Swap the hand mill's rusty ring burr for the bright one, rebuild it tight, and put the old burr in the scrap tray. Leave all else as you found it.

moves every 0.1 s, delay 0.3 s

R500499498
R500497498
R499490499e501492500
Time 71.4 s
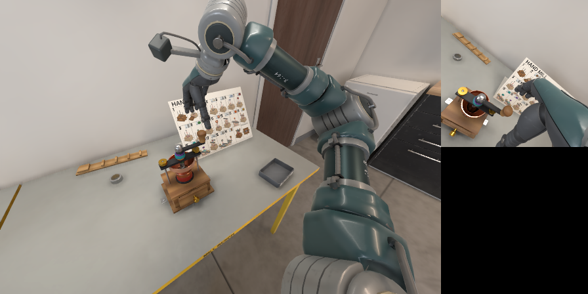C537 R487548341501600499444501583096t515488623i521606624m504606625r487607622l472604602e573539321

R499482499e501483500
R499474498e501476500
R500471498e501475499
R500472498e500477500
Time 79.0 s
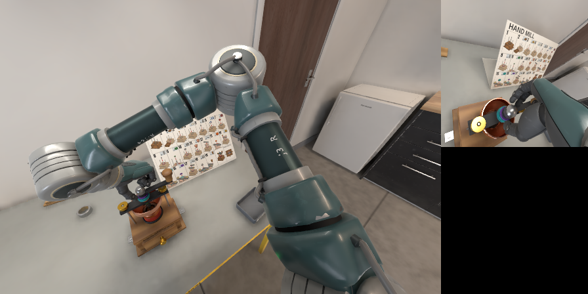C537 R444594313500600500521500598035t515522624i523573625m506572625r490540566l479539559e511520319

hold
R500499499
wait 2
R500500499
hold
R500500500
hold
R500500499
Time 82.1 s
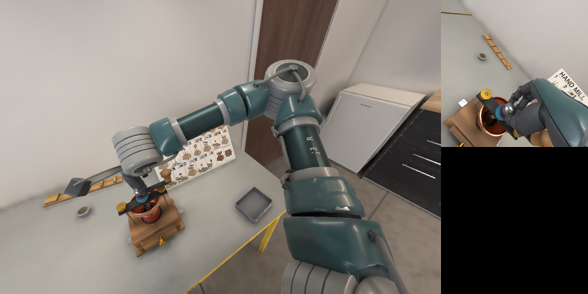C537 R444594313501600500425501566005t518534624i524567627m505542617r490541557l478541551e537526326

Rt496510498i499492498m501510506r500500502l501499502
Rt497512497m501507504
R497501494500503500500t500505499i500497499m500503502r500500499l500500499
R495501492500507500500t505498500i500501500m500501500
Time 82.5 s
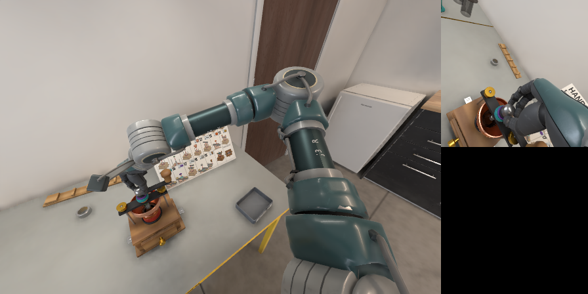C537 R443593314500600500411500546011t518530625i523565626m505547618r490542556l478542551e543529326

R487500488500507500500t505497500
R478500484t505497500i500503500m500503501
R485499496t504499500i500503500m500506502
R500498511t503500499i500505500m501512505e517505501
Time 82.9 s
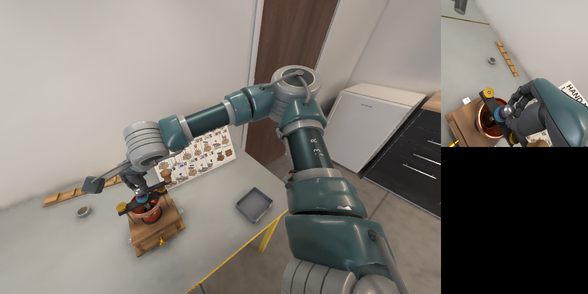C537 R443594314501600501415500552012t514529625i523565626m505546617r490542556l478541551e541528326

R514498511t501501499i500504500m501526510r500499502l500500503e531505500
R524499500t499506498i500501499m501523507r500499506l501497504
R513500480t497507498i500499499m500513504r500499505l501498506
R492500465t498503500m500504502l500499503
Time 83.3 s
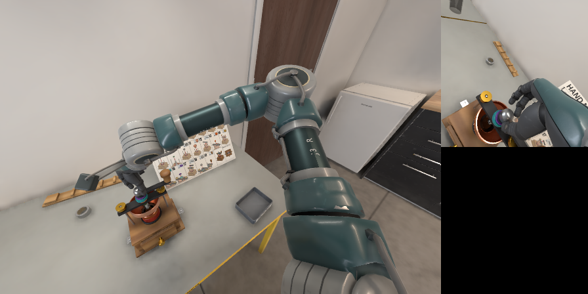C537 R441594315501600500415501553025t517519626i523569626m505548617r490542556l478541551e538528326

R474500472i500495499r500500502l500500502
R471500491i500494500r500500502l500500502
R489499519t499500500i500498500r500500502
R512500536r500500502e526508502
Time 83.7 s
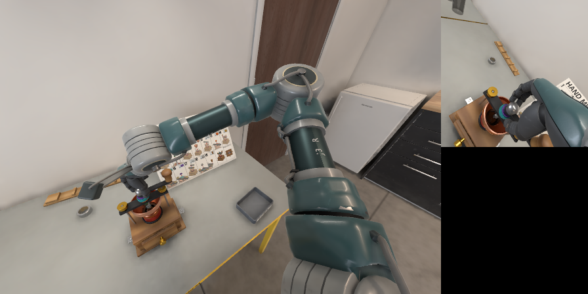C537 R444593309500600500415500553032t516525624i524571625m505574626r490541562l478539556e542528326

R527500526r500500502l501500502
R528499505t491505499i500501500r500500502
R510500477
R487499461
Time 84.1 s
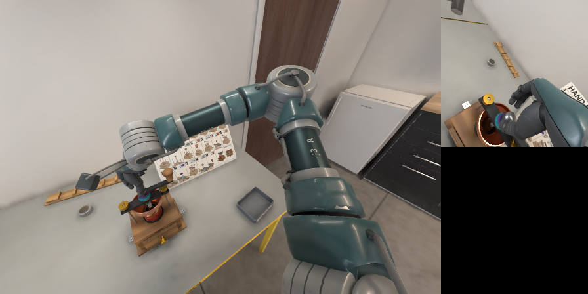C537 R443593317501600500415501553035t521519625i524568625m506569625r490541564l478539558e540528327

R472500470
R471500490t501500500i501492499
R490499519i500498500e500503502
R512499536e526507502
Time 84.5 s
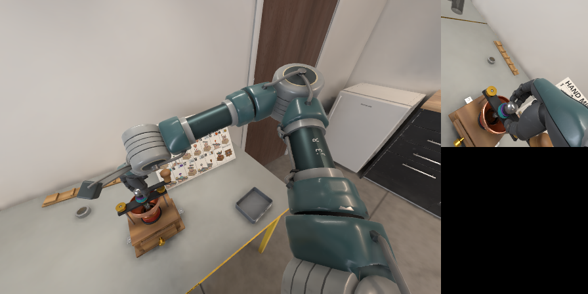C537 R443593309500600500415500553033t514525624i523572626m505573626r490541566l479539560e542527325

R527500526
R528500505t491505499
R510500477
R487499461t499501500
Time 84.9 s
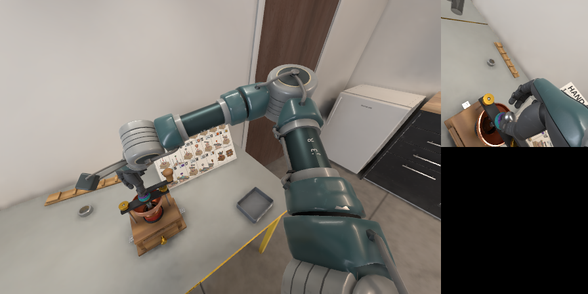C537 R443593317501600500415501553035t521519625i524569625m506569625r490541566l479539560e540528327

R472499470
R471500490i501492499
R490499519i500498499e500503502
R512500536e526508503
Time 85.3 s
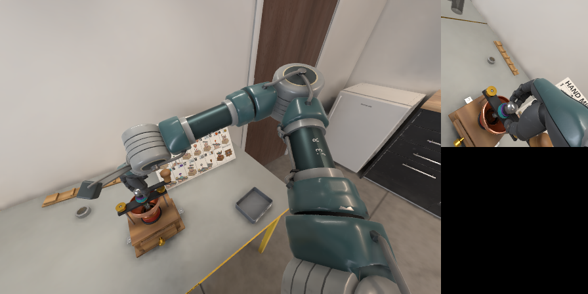C537 R444593309500600500415500553033t514525624i523572626m505573626r490541566l479539560e542527325

R527500526i500501500e536507501
R528500505t492506499
R510500477
R487499461t500501500
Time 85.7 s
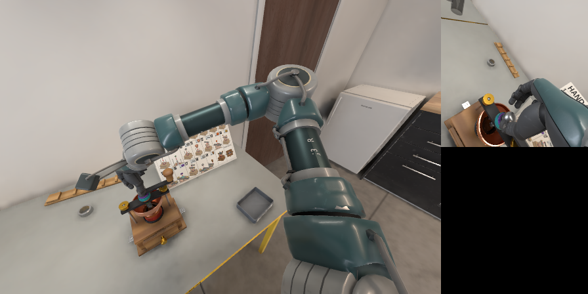C537 R443593317501600500415501553035t520519625i524568625m506569625r490541566l479539560e540528327

R472499470
R471500490i500492499
R490499519i500498500
R512500536e527509503
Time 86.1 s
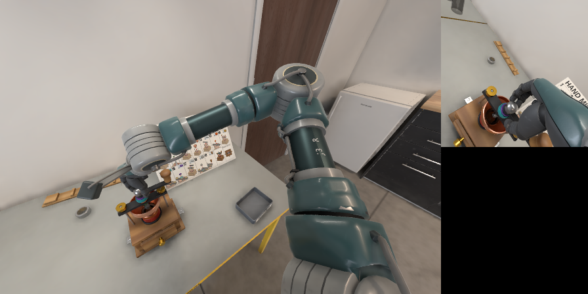C537 R444593309500600500415500553033t515525624i524572626m505573626r490541566l479539560e542527325

R527500526e536507501
R528499505t491505499e529502498
R509500477t496504499
R487499461t499501500
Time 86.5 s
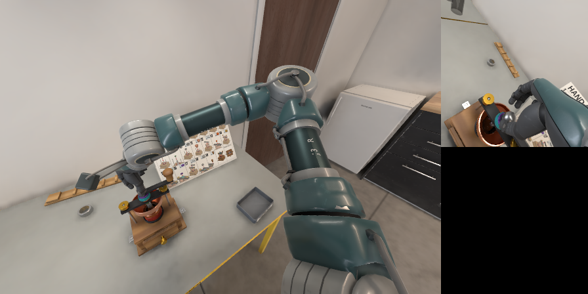C537 R443593317501600500415501553035t521519625i524568625m506569625r490541566l479539560e540528327

R472500469
R471500490t501500500i500493499
R490499519i500499500
R512499537
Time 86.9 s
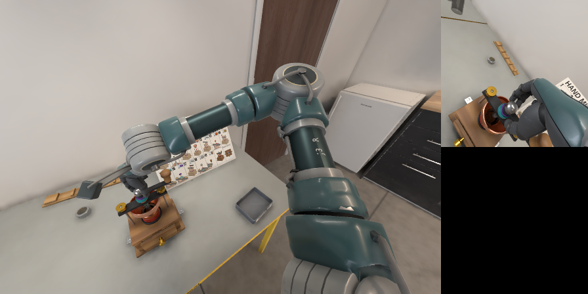C537 R444593309500600500415500553033t514525624i524571626m505573626r490541566l479539560e542527325

R527500526
R528499505t491505499e530502498
R510500477e504494497
R487499461t499501500e475489498
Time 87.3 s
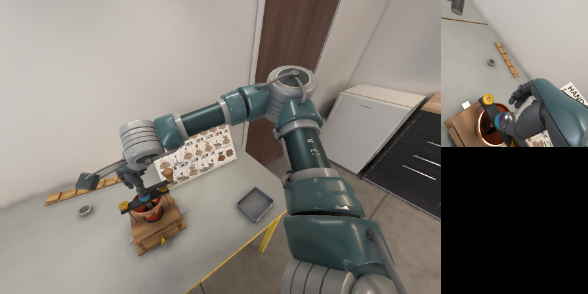C537 R441593315501600500415501553034t523520625i524569626m506569625r490541566l479539560e541529327

R472500469e465492500
R471500490t501500500i500492498e472499501
R490499519i500498499e500505502
R512499537e526510503
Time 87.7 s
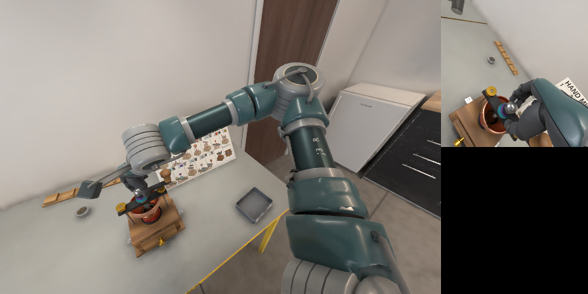C537 R444593309500600500415500553033t514525624i524572626m505573626r490541566l479539560e542527325

R527499526e535508501
R528499505t491505499
R509500477t496504499
R487500461t499501500
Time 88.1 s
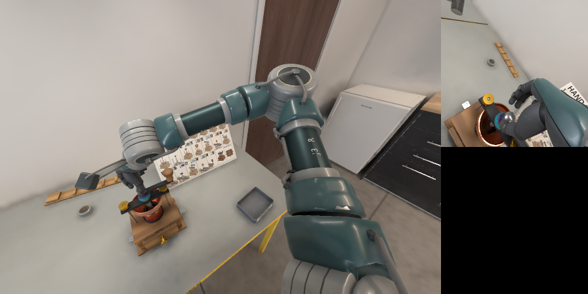C537 R441593315501600500415501553033t523520625i524568625m506569625r490541566l479539560e541528327

R472500469
R471500490i500493499
R490499519t501500500i500499500
R512499536e526508502
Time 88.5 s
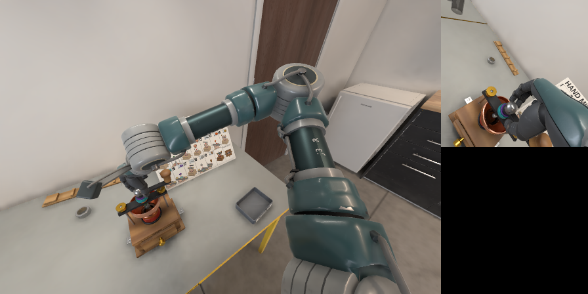C537 R444593309500600500415500553033t514525624i524571625m505573626r490541566l479539560e542527325

R527500526e537507501
R528499505t492505499e529502498
R510500477
R487499461
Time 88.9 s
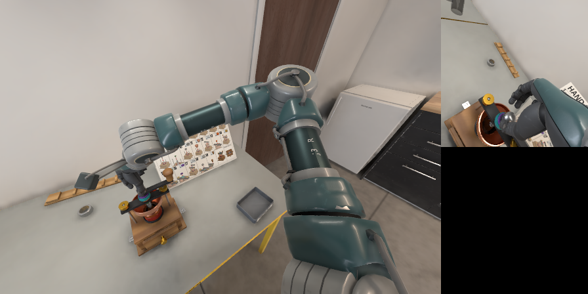C537 R443593317501600500415501553035t521519625i524569625m506569625r490541566l479539560e540528327

R472499469
R471500490i500492499
R490499519i500498500
R512500537
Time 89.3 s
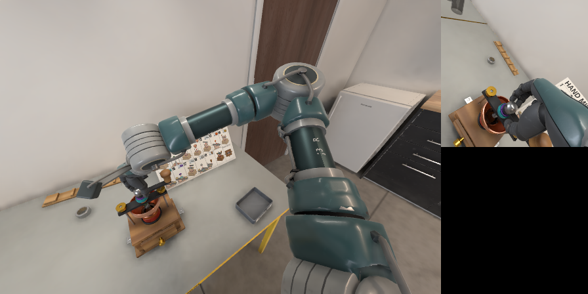C537 R444593309500600500415500553033t515525624i524572626m505573626r490541566l479539560e542527325

R527499526i500501500
R529500507t491505500e531503498
R518500492
R507499491t500501500
